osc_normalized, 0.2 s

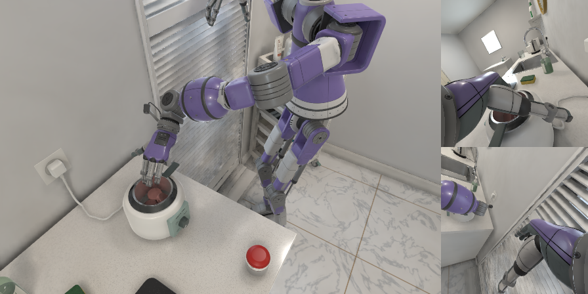R 295 9 1328, -1 0 -100, 100 0 -1, 96, tips 15 -12 123, 21 106 124, 4 106 125, -13 107 122. L 606 349 1041, 31 25 -92, -30 -89 -34, 67, tips 87 15 97, 21 -64 126, 4 -71 125, -12 -58 121. Camera 522 907 1675, -15 -70 -70, -98 22 0

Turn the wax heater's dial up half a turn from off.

[0.000, -0.001, 0.000, 0.000, 0.000, 0.000, -1.00, 0.000, 0.000, 0.000, 0.000, 0.000, 0.000, 0.000, 0.000, 0.000, 0.000, 0.000, 0.000, -0.109, 0.187, 0.155, -0.251, 0.052, -0.189, -0.41, 0.000, 0.000, 0.000, 0.000, 0.000, 0.000, 0.000, 0.000, 0.000, 0.000, 0.000, 0.000]
